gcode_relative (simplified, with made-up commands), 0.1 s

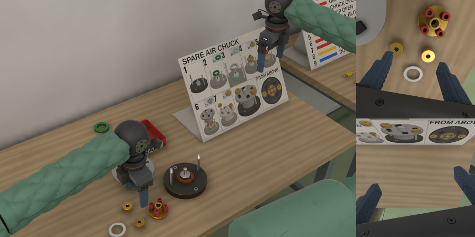R 532 -681 244, 0 0 -100, 0 -100 0, 110. L 550 -66 97, 0 0 -100, -97 23 0, 66. Camera -40 418 986, 52 -57 -64, -75 -67 -1

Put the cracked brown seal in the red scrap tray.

T2 G91 G1 X-1.9 Y-22.0 Z5.3
